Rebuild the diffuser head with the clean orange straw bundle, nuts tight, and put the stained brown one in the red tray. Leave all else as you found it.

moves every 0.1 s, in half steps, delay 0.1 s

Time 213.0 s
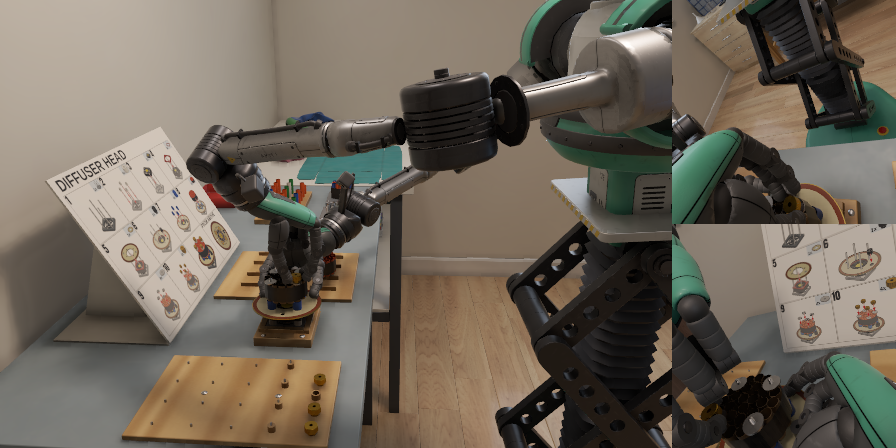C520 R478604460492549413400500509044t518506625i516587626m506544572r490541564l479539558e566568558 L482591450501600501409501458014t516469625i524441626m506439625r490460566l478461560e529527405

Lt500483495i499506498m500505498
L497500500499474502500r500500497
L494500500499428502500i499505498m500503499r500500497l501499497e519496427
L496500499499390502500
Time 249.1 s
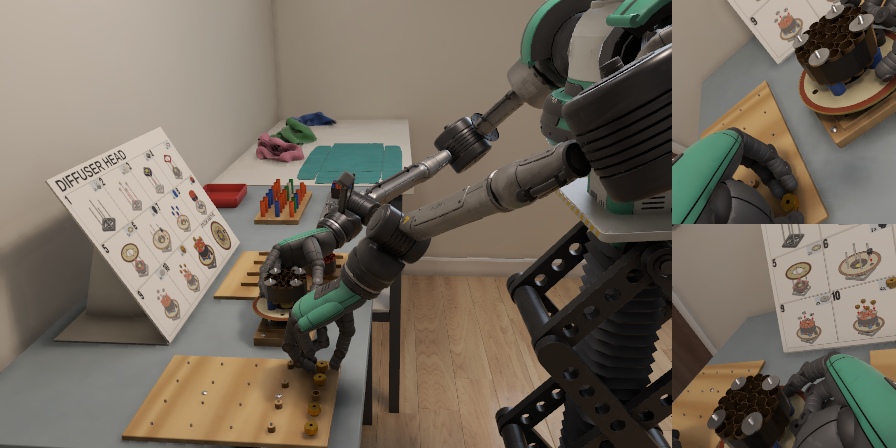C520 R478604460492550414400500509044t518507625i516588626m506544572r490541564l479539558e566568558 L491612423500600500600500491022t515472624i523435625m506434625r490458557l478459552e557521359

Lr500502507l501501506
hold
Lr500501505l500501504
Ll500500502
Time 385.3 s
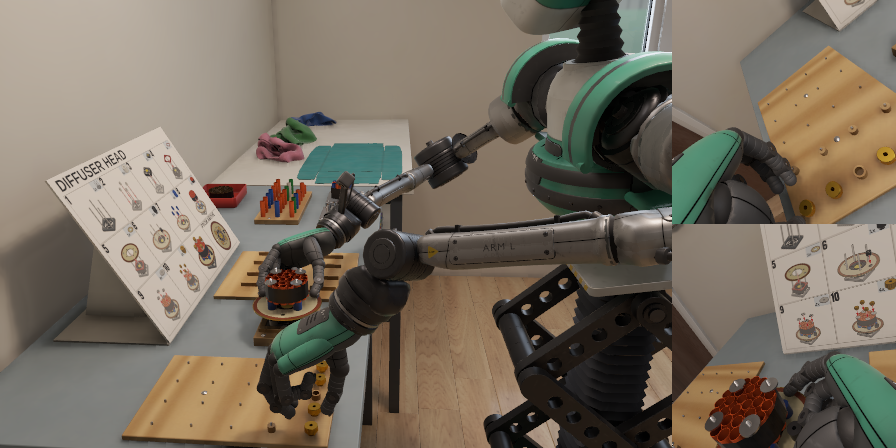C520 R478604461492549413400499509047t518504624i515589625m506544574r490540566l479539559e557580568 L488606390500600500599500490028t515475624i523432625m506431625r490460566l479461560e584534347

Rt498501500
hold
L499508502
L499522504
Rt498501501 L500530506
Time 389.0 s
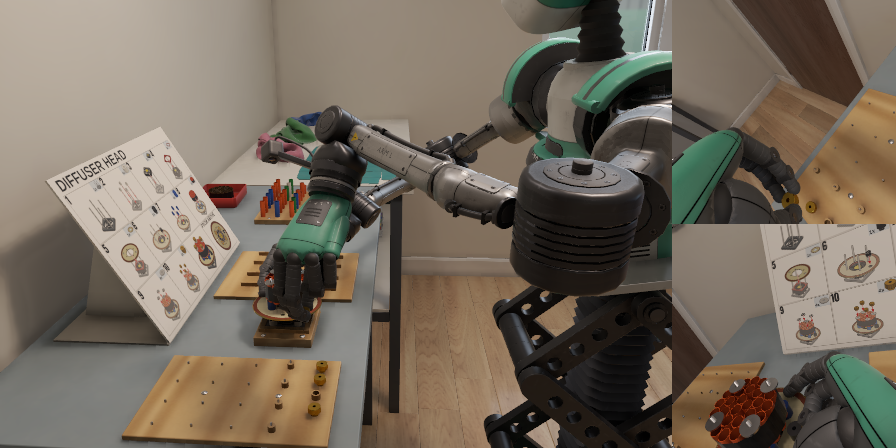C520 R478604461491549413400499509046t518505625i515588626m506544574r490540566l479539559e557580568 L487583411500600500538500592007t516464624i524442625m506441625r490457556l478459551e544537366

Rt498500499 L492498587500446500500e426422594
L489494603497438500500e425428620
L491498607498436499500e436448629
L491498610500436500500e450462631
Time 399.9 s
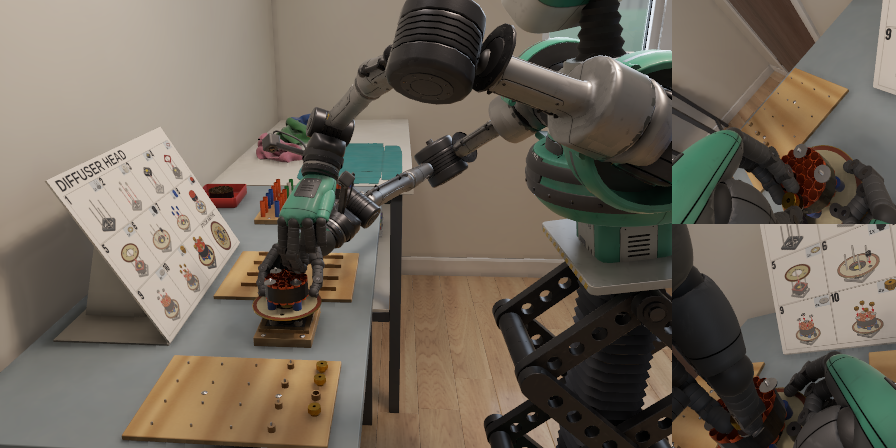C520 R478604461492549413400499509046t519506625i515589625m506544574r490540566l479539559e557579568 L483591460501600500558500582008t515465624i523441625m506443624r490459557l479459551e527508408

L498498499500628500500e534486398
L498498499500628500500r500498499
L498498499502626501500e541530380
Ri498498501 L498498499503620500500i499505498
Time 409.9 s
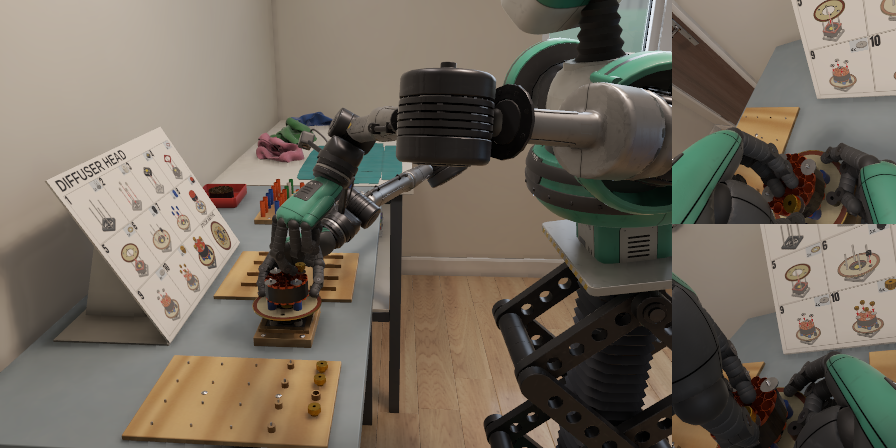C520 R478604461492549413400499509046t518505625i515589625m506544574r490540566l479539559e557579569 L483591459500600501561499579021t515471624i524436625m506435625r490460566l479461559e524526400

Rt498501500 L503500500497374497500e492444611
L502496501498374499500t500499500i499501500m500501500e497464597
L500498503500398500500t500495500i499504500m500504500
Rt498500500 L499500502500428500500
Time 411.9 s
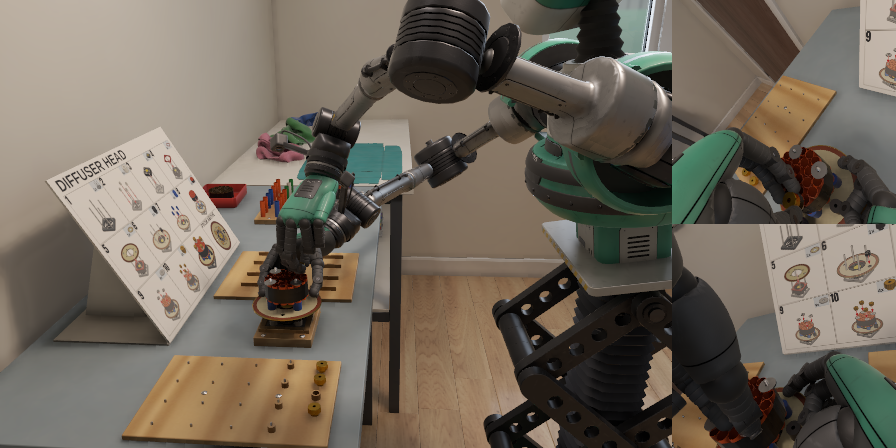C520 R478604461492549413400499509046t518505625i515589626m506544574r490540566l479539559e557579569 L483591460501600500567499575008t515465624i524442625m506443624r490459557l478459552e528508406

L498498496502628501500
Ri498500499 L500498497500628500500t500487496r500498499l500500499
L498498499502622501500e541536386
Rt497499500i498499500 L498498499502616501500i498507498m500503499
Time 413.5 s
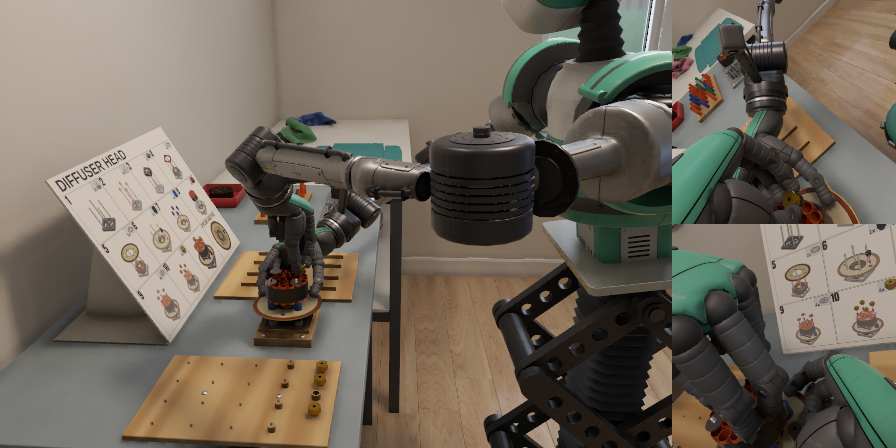C520 R478604461492549413400499509047t517504625i515589625m506544574r490540566l479539559e557579568 L482591459501600500453500412008t515464624i524441625m506442624r490457556l478458551e529539385

Ri498500501 L500500503499626502500t500489496e452492619
Rt499502500 L500500503497592500500t500495499i499503499m500502500
Lt500499500i500499500m500499500
Ri499500500 L498498499497478500500t500501500m500498500
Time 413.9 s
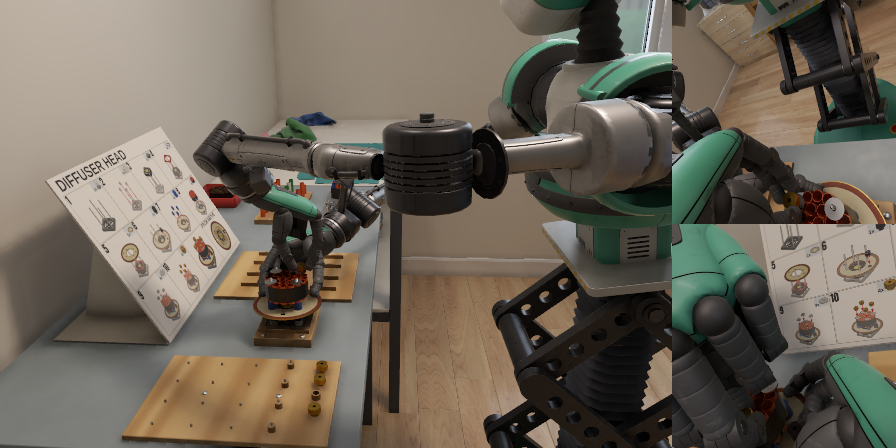C520 R478604461491549413400499509046t518505624i515588626m506544574r490540566l479539559e557580569 L483591460501600501410501456009t515466624i523441625m506443624r490457556l478458551e522539402

L498500496499426502500i500498500m500497500e522494427
L500500497499392502500t500501499i500497500m500497500
Ri498500499 L500500497499380502500t500502499i500496500m500496500e552488389
L500498497500376500500t501503500
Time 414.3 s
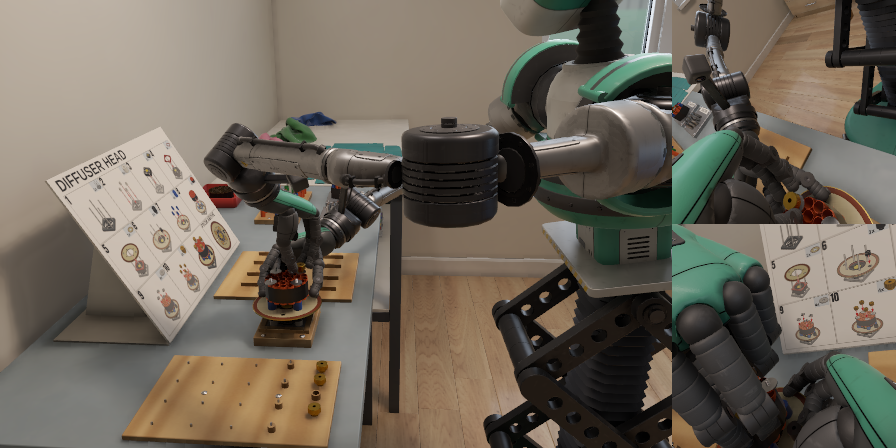C520 R478604461491549413400499509046t518505624i515589626m506544574r490540566l479539559e557580569 L483591460500600499455499411015t515468624i523438625m506439624r490457556l478458551e529537385

Rt498500500 L500498497500378500500e558470413
Ri498500499 L501500498502388501500i500499500r500502502l500501502e549456436
L500498500502404501500t500501500m500499501r500501504l500501503
L500498500502414501500m500498501r500502507l501502506
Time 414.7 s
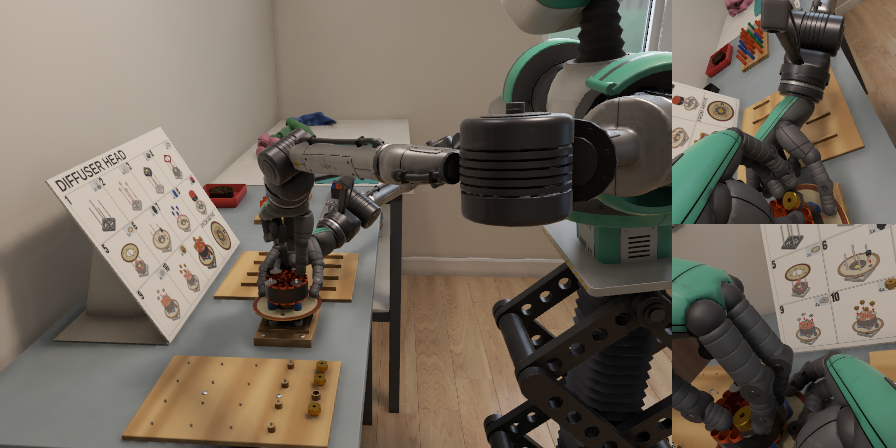C520 R478604461492549413400499509046t518505625i515589625m506544574r490540566l479539559e557580568 L483591459501600499532499405019t515470624i524436625m507437624r490458557l478459552e539530371

L500500500499418502500l500500504
L500500500499420502500t500501500r500501503l500500502
L500498500500420500500r500500502l500500502e496498505
Rt497499500i498499501 L500500500500414500500r500500502
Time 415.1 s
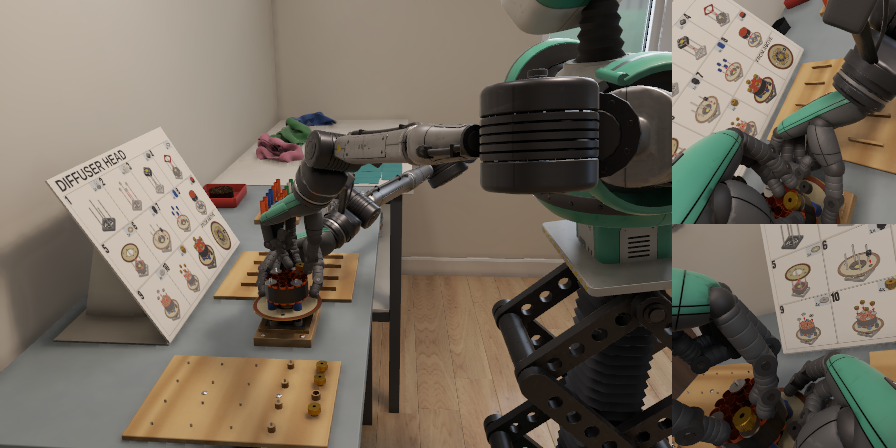C520 R478604461492549413400499509046t518505625i515589625m506544574r490540566l479539559e557580568 L483591459501600499579499438021t515471624i524436625m507435625r490459563l478460556e540526370

L500500500500402500500
L497498500499390502500r500500502l501500502e457484560
Ri499500500 L497500500499382502500
L499500502497376500500r500501501e443488601
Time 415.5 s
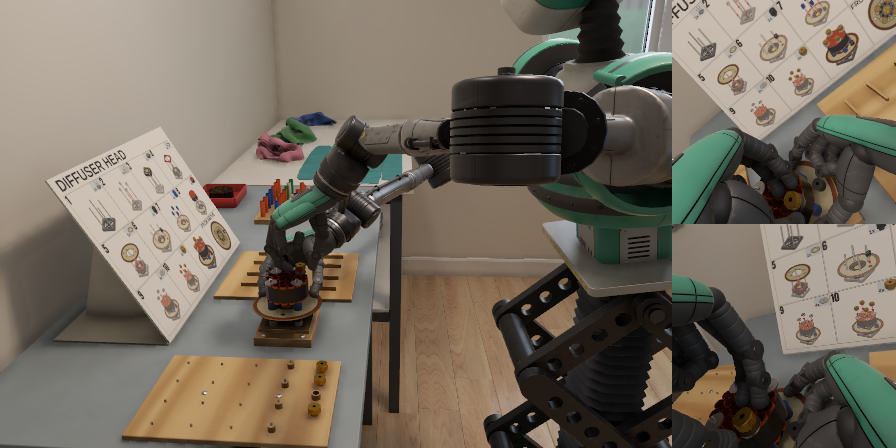C520 R478604461491549413400499509046t517505625i515588626m506544574r490540566l479539559e557580569 L483591459500600500600500498021t515471624i524436625m507435625r490459565l478460558e535525376

Rt498499499 L499502502498374499500r500501501l500501501
L499502502497374500500e455510609
L502502501497374497500e468496606
Ri498500499 L504502501497374497500e482464611
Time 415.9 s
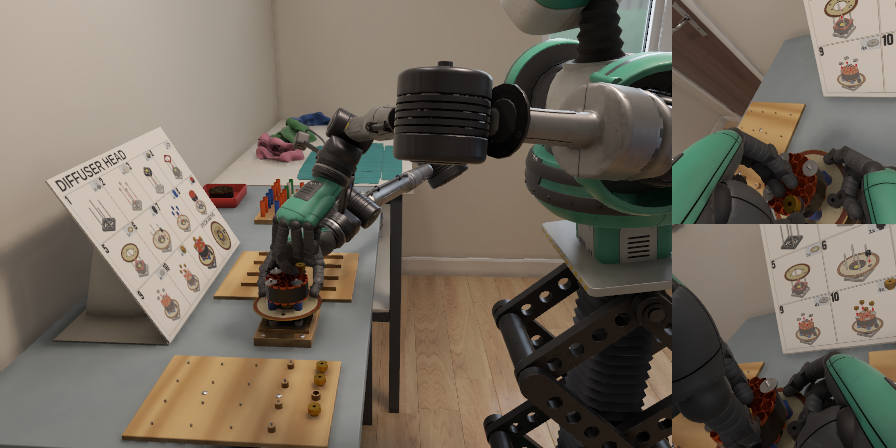C520 R478604461491549413400499509046t518505624i515589626m506544574r490540566l479539559e557580569 L483591459500600501556499583021t515471624i524436625m507435625r490460566l478461560e524525402

L503500500498374499500e495450605
L500496500497380500500t500498500i500503500m500503500e499474585
L499498502498406499500t500496500i500505500m500505500
Ri498500500 L499500502501434498500i500505500e494518529
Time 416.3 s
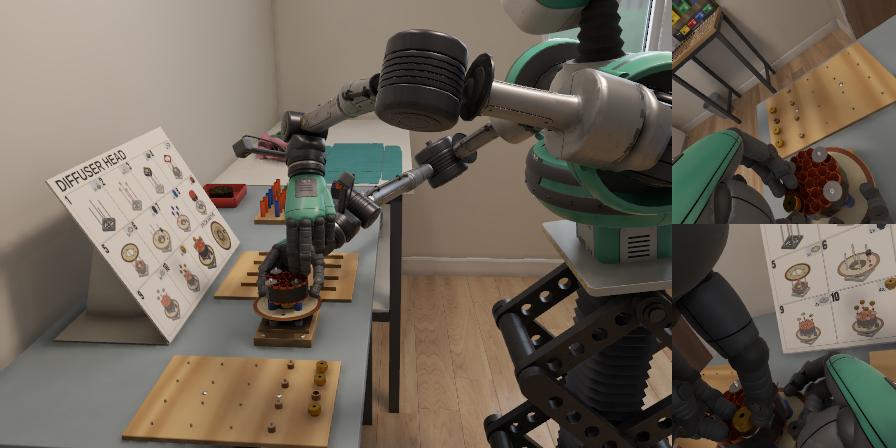C520 R478604461492549413400499509047t518505624i515589625m506544574r490540566l479539559e557580568 L483591459500600499485501599019t515470624i524437625m507437625r490460566l478461560e523519416

L502502501501450498500t500497500i500504500m500504500e506476539
Rt499500501e500498500 L503502500500452500500t500497500e523436566
L498496499499454502500t500498500m500501500e531432575
Rt499501501 L496494499502470501500t500493498i499503499m500502499r500499498l501499498
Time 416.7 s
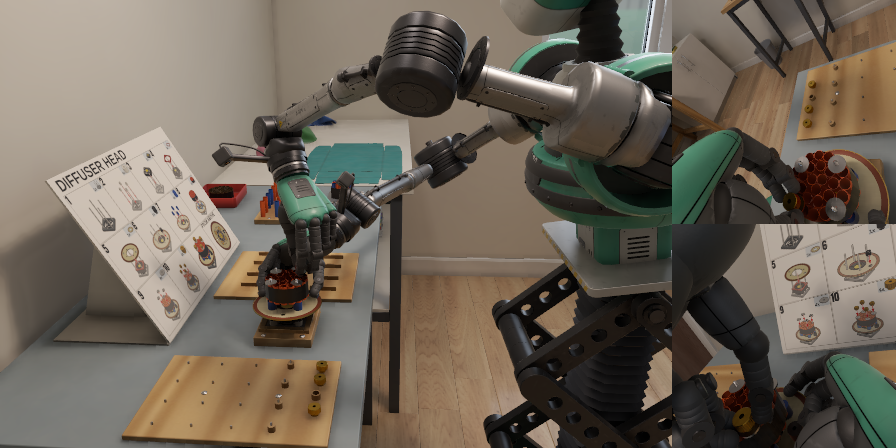C520 R478604461492549413400499509047t518505624i515589625m506544574r490540566l479539559e557579569 L483591460500600499446501584012t515468624i524441626m506441625r490460566l478461560e526511430

Lt501488496i499506498m499505498r500500497e507488516
Ri498500500 L500502497t501488496i499506497m499506497l501499497
Lt501487496i499507497m499507497r500500497
L501500498498508499500i499506498r500500497l500500498
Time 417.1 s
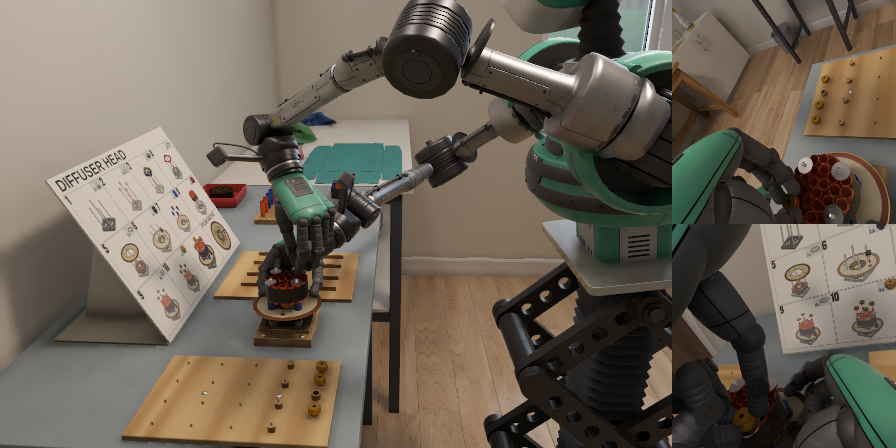C520 R478604461492549413400499509046t518505625i515589625m506544574r490540566l479539559e557579569 L483591460500600500442500581008t515466624i523443624m506443624r490460563l479460557e526510432

L501500496498550499500m500505498r500500497l500500498e495500472
Rt498500499 L501502496498596499500t502487496r500500497l500500498e490504437
L500500497501620498500m500503499r500500497l500499498e490506416
L498500499501626498500e496504408
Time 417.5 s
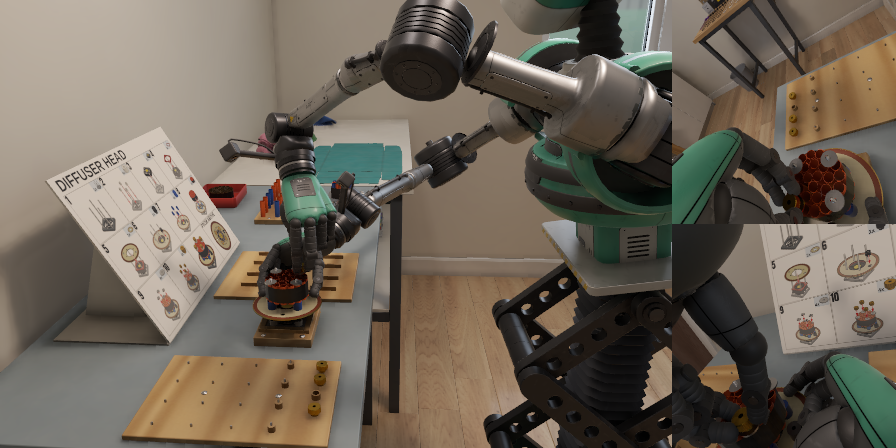C520 R478604461492549413400499509046t518505624i515589625m506544574r490540566l479539559e557580569 L483591460501600500493500600008t516467624i523444625m506445624r490460560l479460554e525510422

L497500497502626501500r500499497l500499498
Rt498500500 L497498497502626501500
L498500499500626500500
L497500497500626500500t499486496r499499499l500499498
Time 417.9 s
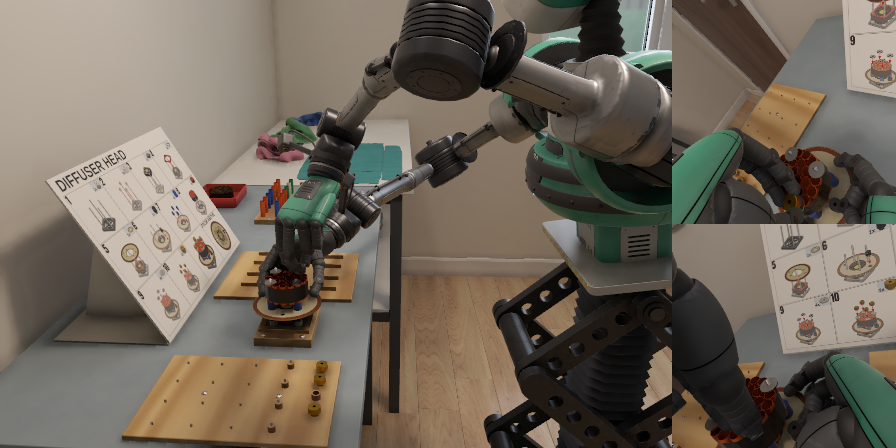C520 R478604461492549413400499509046t518505624i515589625m506544574r490540566l479539559e557579568 L483591460501600500573500568008t516467624i523443625m505445624r490459557l478459552e528507404

L498500496500626500500
L500500497503626500500e542524381
L500498497503620500500r500498499
L500500497502614501500
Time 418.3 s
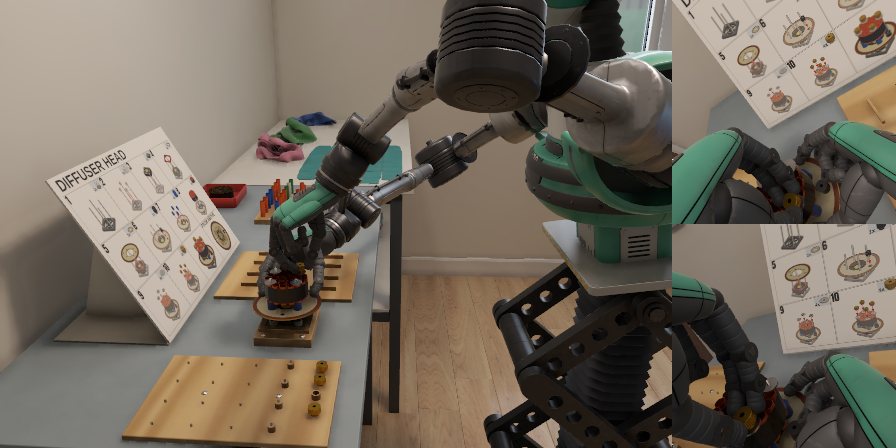C520 R478604461491549413400499509046t518505624i515589625m506544574r490540566l479539559e557580569 L483591459501600500599499488007t515465624i524442625m505444624r490458556l478458551e536510382

L498500499502602501500
L498500499502586501500t499489496i498509497
Ri499499500 L497498500503576500500
Rt499500501 L496498502503574500500e501554474
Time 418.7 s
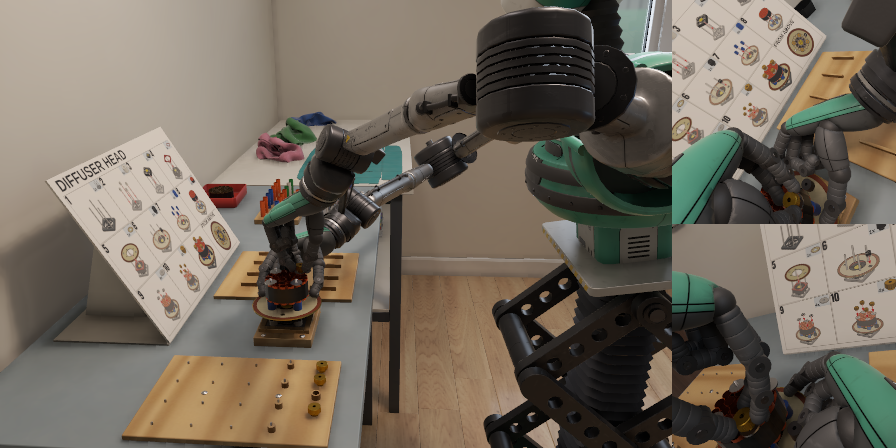C520 R478604461491549413400499509046t518505624i515589625m506544574r490540566l479539559e557580569 L483591459501600499576499435007t515464624i524442625m505444625r490457556l478458551e540514375

L496500502503576500500e494580479
Re501502498 L498500499503578500500e489590488
Rt498500500 L498500499502582501500e482586506
L497502500502596501500
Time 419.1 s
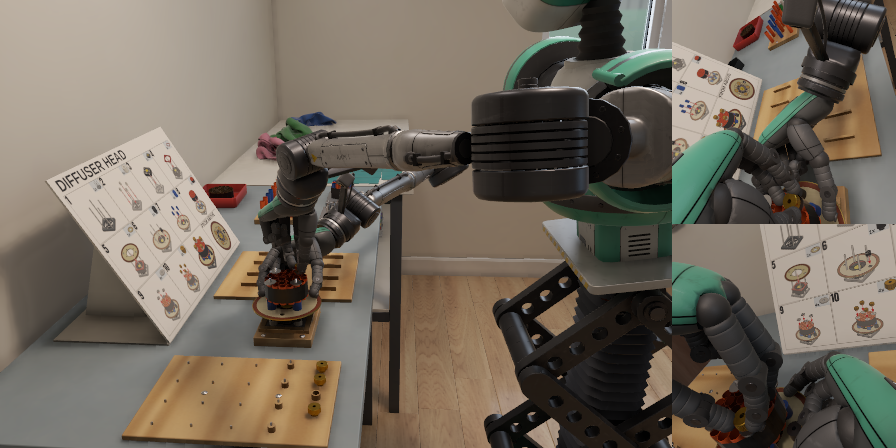C520 R478604461491549413400499509046t518505625i515589625m506544574r490540566l479539559e557579568 L483591459501600499532499405007t514465624i523443625m505444624r490457556l478458551e539527371

Ri498499500 L497500500500612500500
L499500502500622500500
L499502502500624500500
Rt498499500 L499502502500626500500e447502615
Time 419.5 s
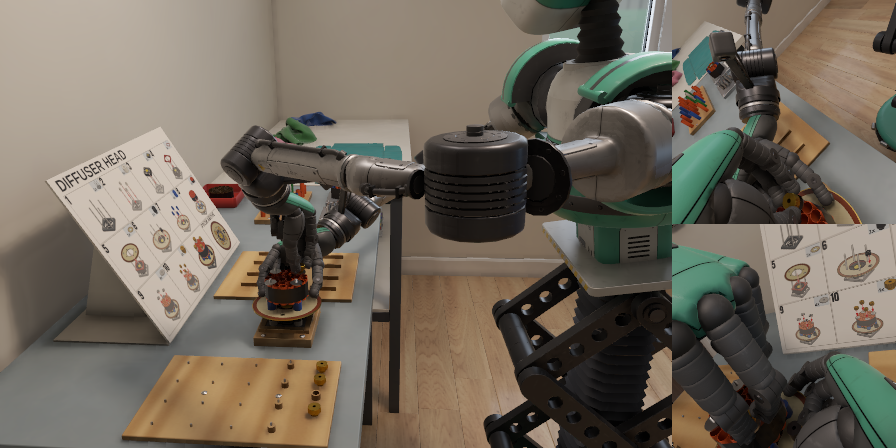C520 R478604461491549413400499509046t518505625i515589626m506544574r490540566l479539559e557580568 L483591459500600500455500411007t514465624i523443625m505444624r490457556l478458551e531538382

Rt497499499 L499500502500618500500t501491497i499506498m500503499e457486616
L499498502497574500500t500497499i500502499m500501499
L499500502497516500500t500501500i500499500m500499500
Ri498500500 L498500499497454500500i500499500m500498500
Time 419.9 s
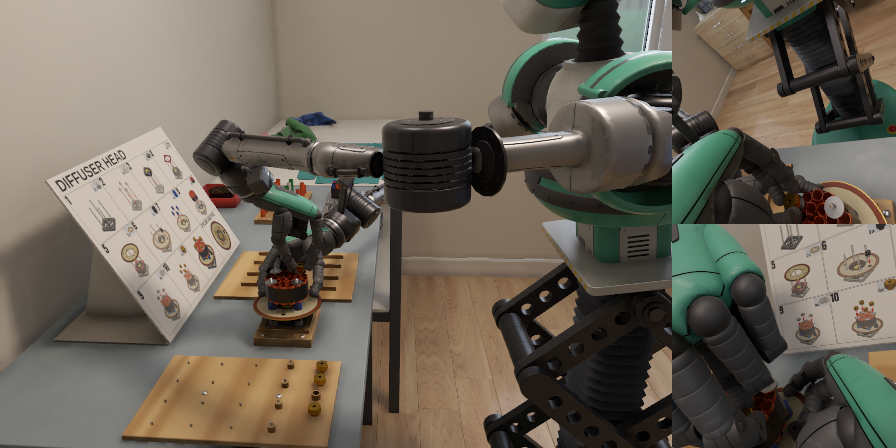C520 R478604461492549413400499509047t517504624i515589626m506544574r490540566l479539559e557580568 L483591460501600501411501455009t514467624i524442625m505444624r490457556l478458551e523538401

L498500496497410500500t499501500i500498500m500497500e528496414
L498500496499386502500t500502500i500497500m500497500
Ri497499499 L500500497499378502500t500504500i499496500m500496500e553486390
L500498497500376500500t500503500
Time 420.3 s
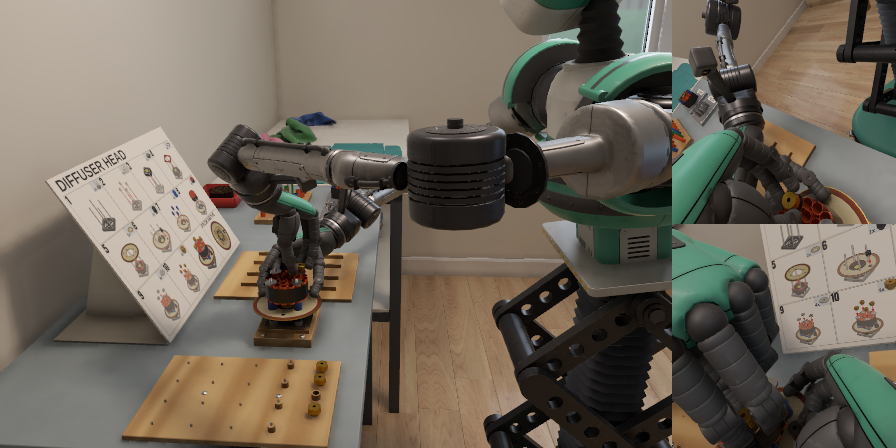C520 R478604461491549413400499509047t517505624i515589626m506544574r490540566l479539559e557580568 L482591459500600499454499411013t514468624i524439625m505440624r490457556l478458551e528538388

L500498500502380501500t500501500i500498500m500497500e554462423
L500498500502394501500t501500500i500498500m500497500r500501502l500501501
L500498500502410501500m501498501r500502506l501502505e530452470
Rt499500500i498499500 L500500500502418501500t501501501i500499500m501498501r500502504l500502504
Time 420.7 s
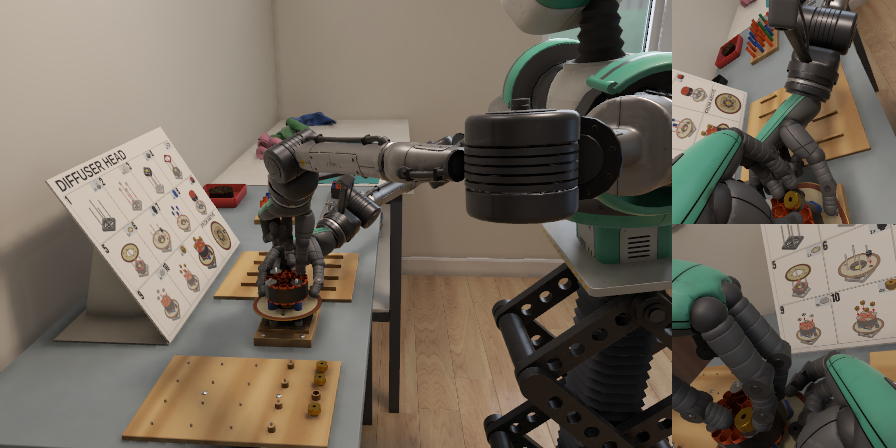C520 R478604461492549413400499509047t517504624i514589625m506544574r490540566l479539559e557580568 L483591459501600499532499405019t514470624i523436625m505436624r490457557l478458551e538531372

Rt499501501 L500498500502420501500r500502507l501502506
L503500500500420500500e500492503
L500500500498420499500r500501505l501501504
Ri499499500 L499500502498410499500r500500502
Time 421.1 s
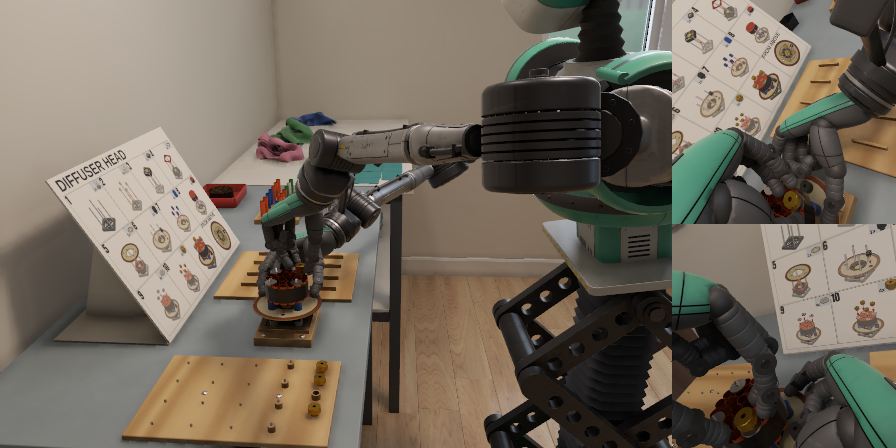C520 R478604461491549413400499509046t517505625i514589625m506544574r490540566l479539559e557580568 L483591459501600500582499443021t515471625i523435625m506435625r490460565l479461558e540526371

Rt499500500i499499501 L497500500499396502500
L497500500499386502500r500500501
L497500500499378502500e444492591
L499502502498374499500
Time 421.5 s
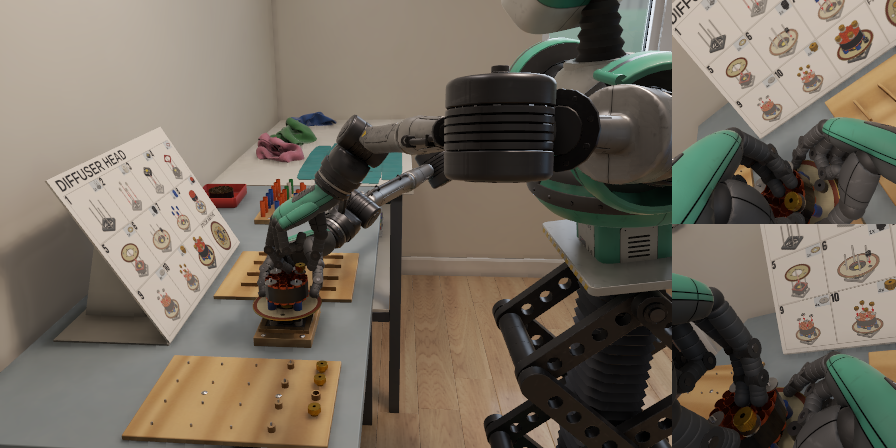C520 R478604461491549413400499509046t518505625i515589626m506544574r490540566l479539559e557580568 L483591459500600501600500506021t515471625i523435625m506435625r490460566l479461559e534525378

L499500502497374500500e451500608
L502502501497374497500e461506606
Ri498499499 L503502500497374497500e474482609
L503502500497374497500e488456610
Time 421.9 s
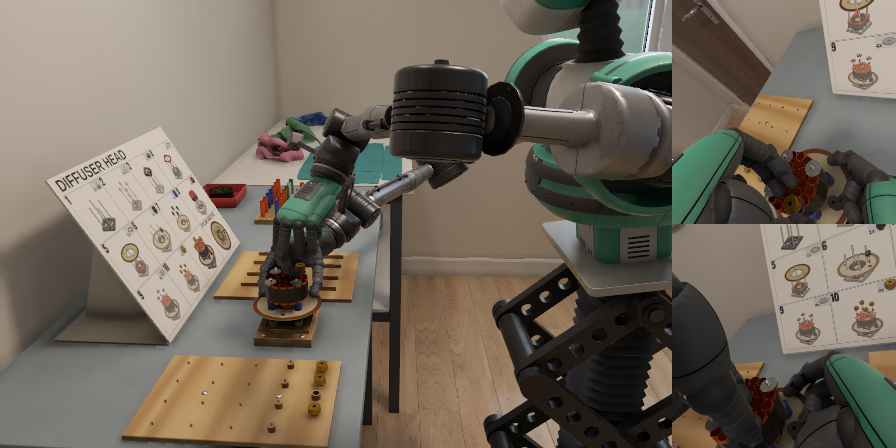C520 R478604461491549413400499509046t518505625i515589626m506544574r490540566l479539559e557580568 L483592459500600501548499588021t515471625i523435625m506435625r490460566l479461559e523524404

Rt498499499 L500498500497374500500e496460601
L500498503500390500500t500493500i500505500m500505500e496494570
Ri498499500 L500498503501420498500
L500500500500442497500i500505500m500505500e501500530
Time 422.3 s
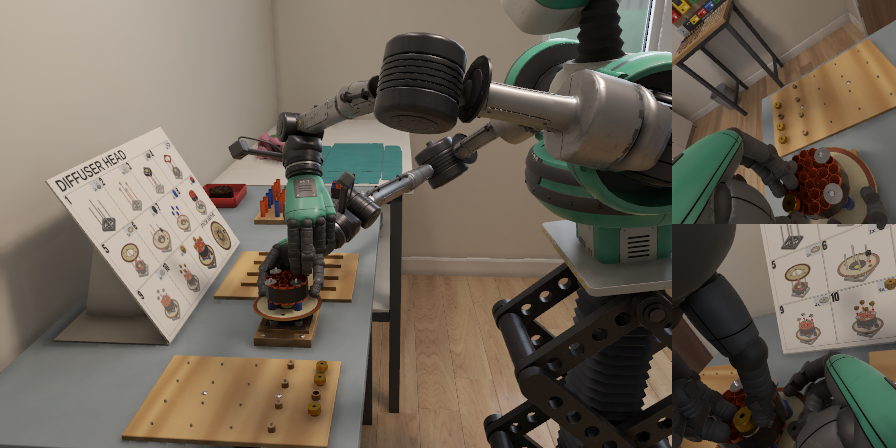C520 R478604461492549413400499509047t518504624i515589625m506544574r490540566l479539559e557580568 L483591460499600500480500598016t515469625i523437626m506437626r490460566l479461559e522519417

L503502500500452497500t501496498i500501499m500501499e511456552
Rt499501500 L501500498500454500500t501492497i500502499m500501499r500499498l500499499e527430570
Ri498500500 L497496497500460503500t501496499i500502500m500502500r500499500l500499500e527442564
L495496496499476502500t501495499i500501500m500501500
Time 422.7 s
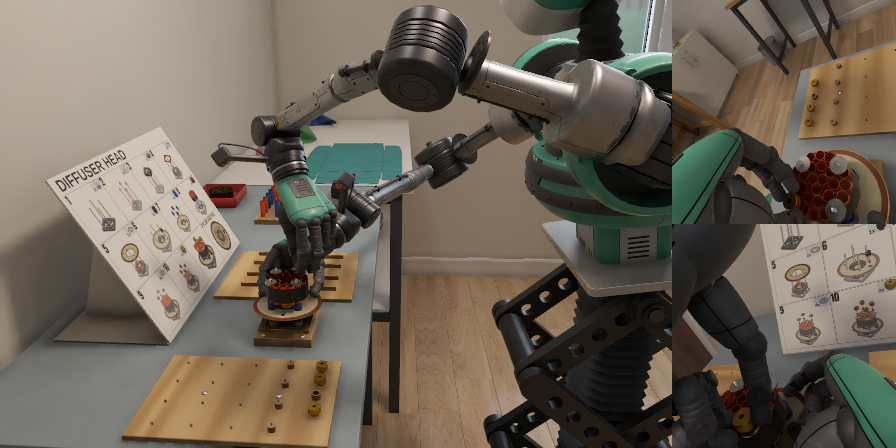C520 R478604461491549413400499509047t518504624i515589625m506544574r490540566l479539559e557580568 L483592460500600500445500583011t514466624i523441625m506441625r490459565l479461559e526511431

L498498496500492500500t502490497i500503499m500503499r500500499l500500499
L500502497t503485495i499505498m499505497r500500497l500500497
Lt503484495l501500497
L500500497501520498500i499505498r500500497
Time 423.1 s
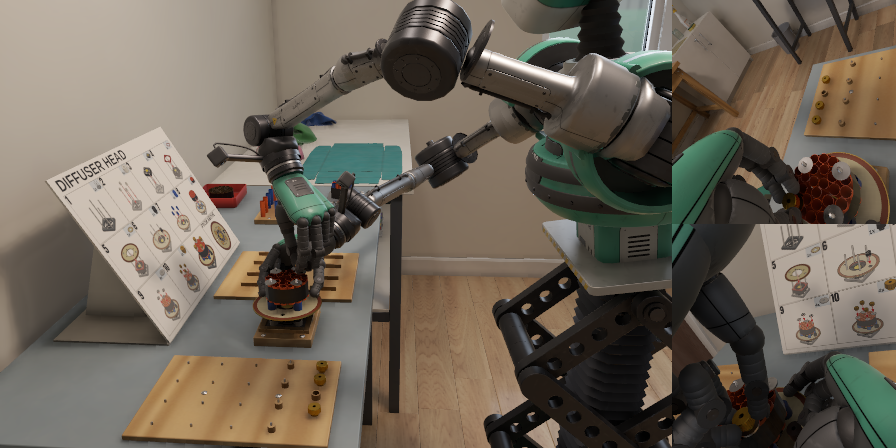C520 R478604461491549413400499509047t518504624i515589626m506544574r490540566l479539559e557580568 L483591460500600500442500581008t514465624i523442625m506442624r490459563l479460557e526510432

Rt499501501 L501502496500566497500r500500497l501499498e497496463
L501500496498606499500l500500498e490504431
L498500496500624500500r500500497l500500498e493504413
Rt499501500 L498498496501626498500t501485495m501502500r500500497l500500498e501498406
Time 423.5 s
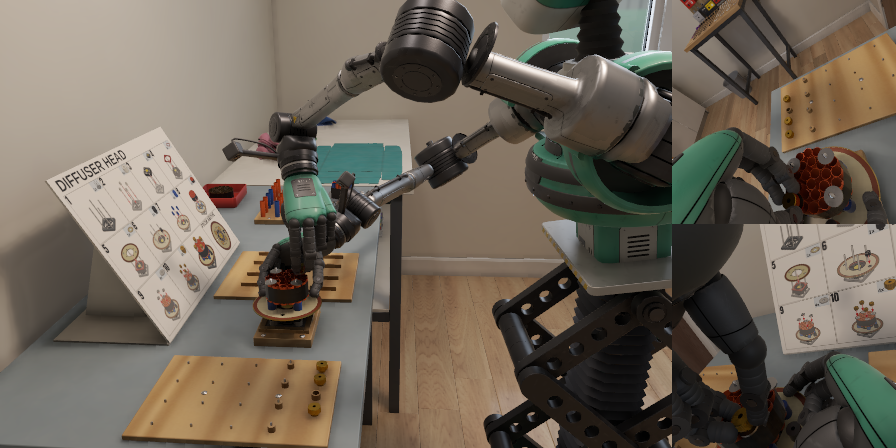C520 R478604461492549413400499509046t518505625i515589626m506544574r490540566l479539559e557580568 L483591460501600500488500599007t515465624i523442624m505443623r490459561l479460555e525510425

L497498497500628500500
L495498496500628500500t500485495r500499497l500499498
Ri498500499 L497498497500628500500
L497498497502628501500e535488393
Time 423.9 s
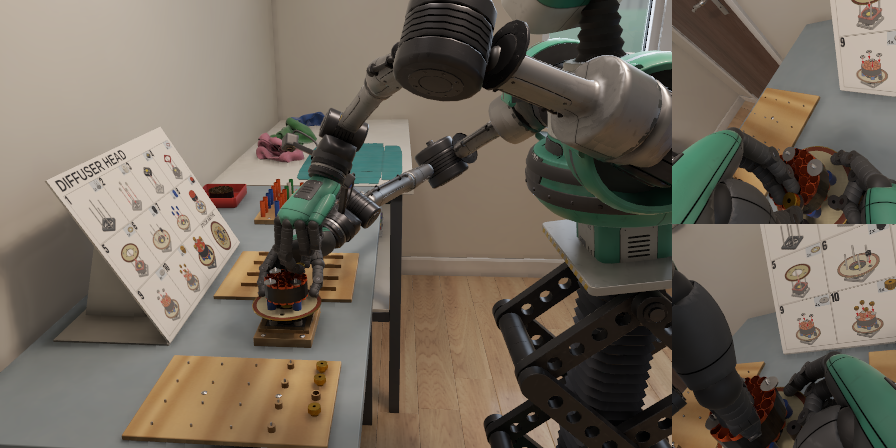C520 R478604461492549413400499509046t519506625i515590625m506544574r490540566l479539559e557580568 L483591460501600500577499563008t516465624i523442624m506443624r490459557l479459552e529507403

Rt498499499 L498500499502628501500
Rt498499500i498499500 L500498497502626501500t499485495r499499499l500499499e541534383
Ri498498500 L500498497502620501500
Rt498499500 L498498499502612501500
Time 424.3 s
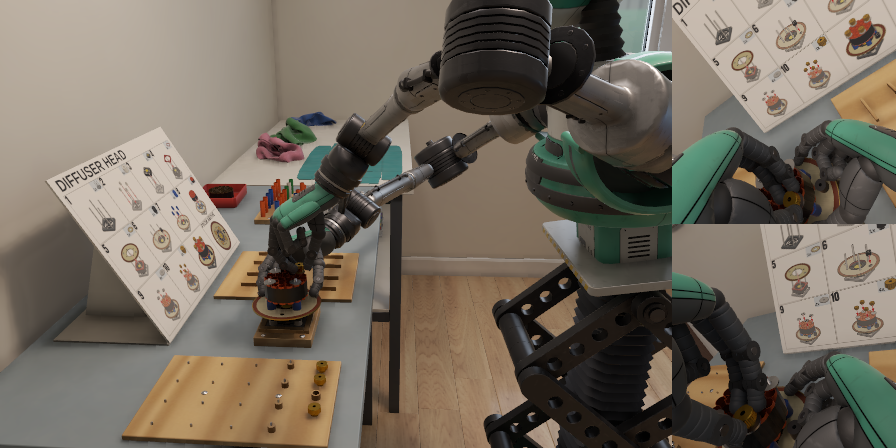C520 R478604461492549413400499509046t519506624i515590625m506544574r490540566l479539559e557580568 L483591459501600500600499492007t516464624i524441625m506443624r490458556l478459551e535509386

Rt497499500 L499498502502598501500e529512454
L499498502502584501500
Rt498499500 L497496503503576503500e508532475
Ri498499501 L497498503504576501500e498570472
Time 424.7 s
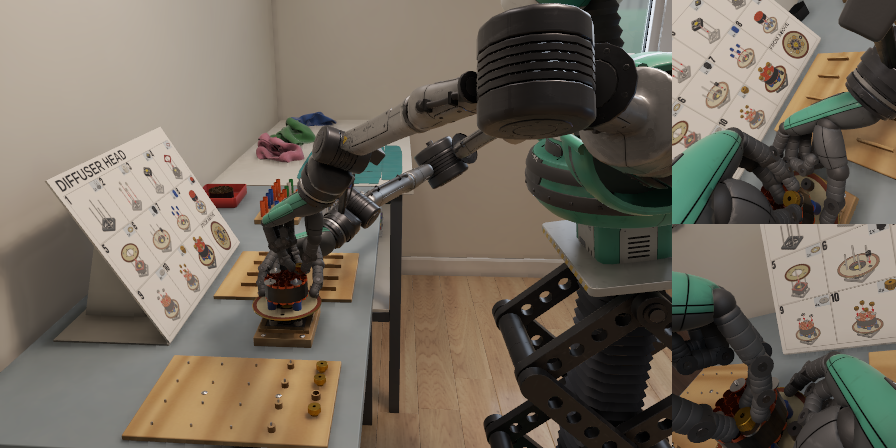C520 R478604461491549413400499509046t518505624i515589625m506544574r490540566l479539559e557580568 L483591459501600499574498432007t515464624i524440625m506442625r490458556l478458551e540513375

L499498502503578500500e492590478
Ri499498501 L499500502502578501500e487588494
L499500502500586500500t498488496i499508498m500504498r500499500e477580515
L499500502500602500500
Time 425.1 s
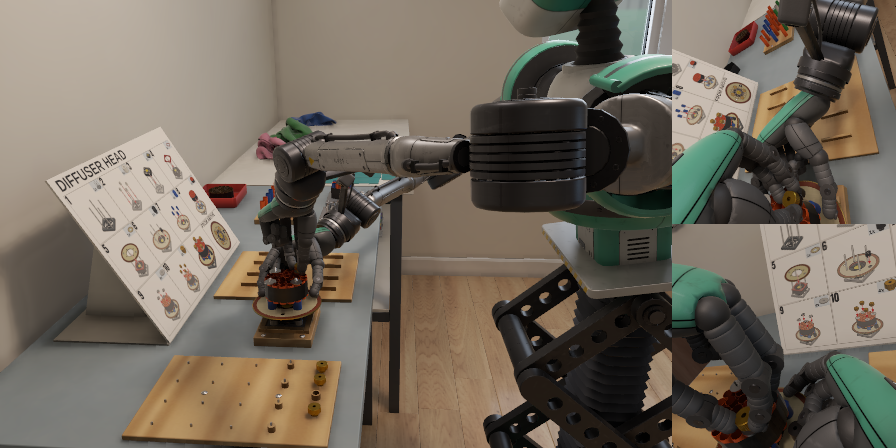C520 R478604461491549414400499510047t518504624i515588626m506544574r490540566l479539559e557580569 L482591459500600500528499404007t515464624i524440625m506442625r490458556l478458551e539529371

Ri499499499 L502502504500616500500
L502500504502624501500
Ri498500499 L502500504500626500500i498509497m500501500e445510608
L503500503498626499500t502490497m500499501e451494621
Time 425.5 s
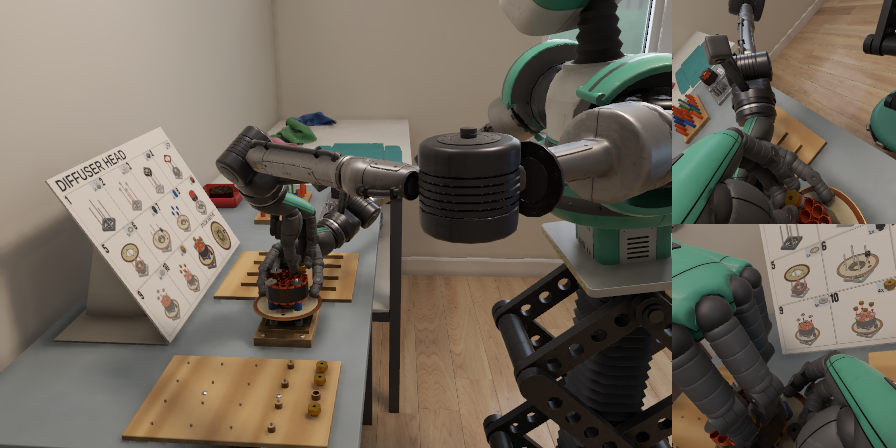C520 R478604461491549413400499510047t518504624i515588625m506544574r490540566l479539559e557580569 L482591460500600501440500420005t511462623i524440625m506445623r490457556l478458551e527540389

L504498501498606499500t502494498i499505498m500499500
Rt498501500i498501500 L503500500498558499500t501499500i500501500
L500500497497500500500t501500500i500498500e500492500
L500500494496444502500t501500500i500497501m500499500e515490445
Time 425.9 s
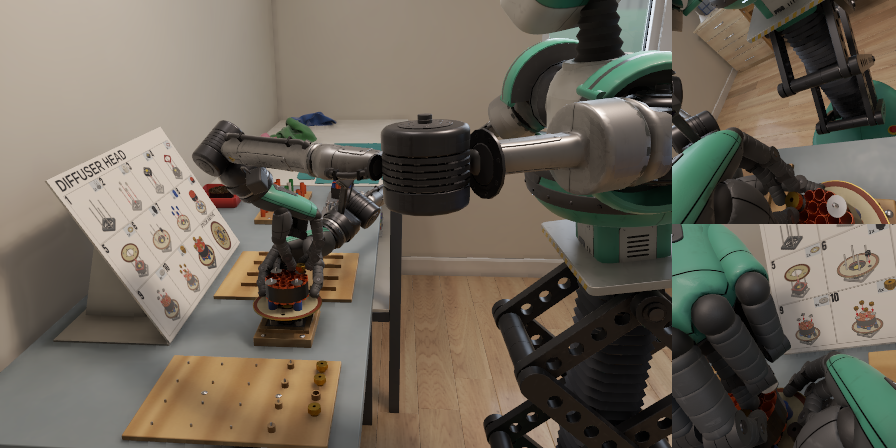C520 R478604461491549413400499509047t517504624i515588625m506544574r490540566l479539559e557580568 L483591460501600501412501453008t512465624i524440625m506444624r490457556l478458551e523538401

L500500494496404502500t501501499i500497500m500498500
Rt499501499 L500500494499386502500t501502500i500497500m500497500
L500500497499380502500t502505500i500496500m500494501r500501502l500501502e554486396
L498498499499378502500t503506500i500498500m500493501r500503504l500501503
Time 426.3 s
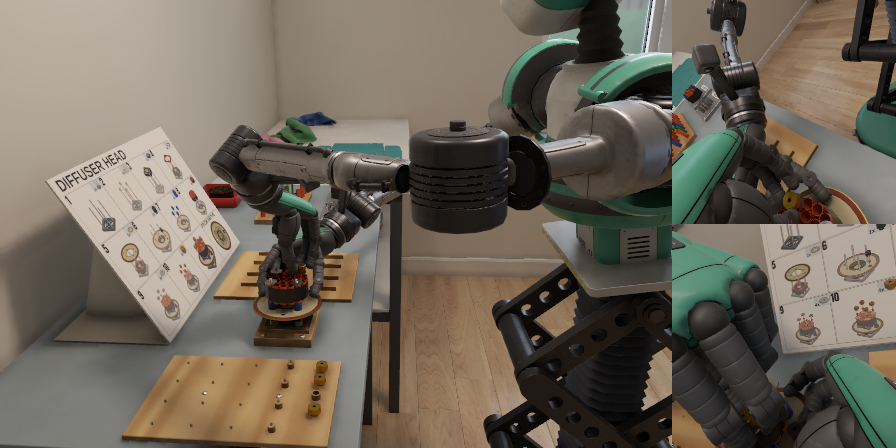C520 R478604461491549413400499509046t517505624i515589625m506544574r490540566l479539559e557580569 L483591459500600499466499406014t512467624i524436626m506440624r490457556l478458551e531537382

Rt499500500 L500496500502384501500t502504500m500493501r500502506l501502506e552464426
Ri498500500 L501498498502398501500m500497501r500501504l500501504e541458448
L500498500502412501500l500500503
L500498500502418501500i499500500r500500502l500500502e519456487
